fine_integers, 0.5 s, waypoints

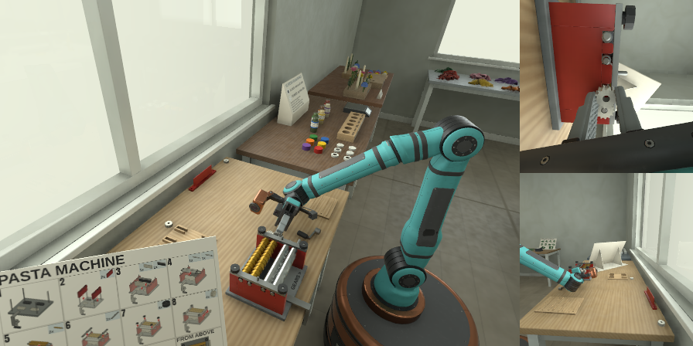R 511 371 81, -8 100 -3, -26 0 96, 23. Base. Camera 302 1057 740, 33 -78 -53, -91 -42 6
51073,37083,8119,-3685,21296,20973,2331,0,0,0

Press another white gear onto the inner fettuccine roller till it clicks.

51017,37212,7903,-3690,21286,20989,0,0,-2,1
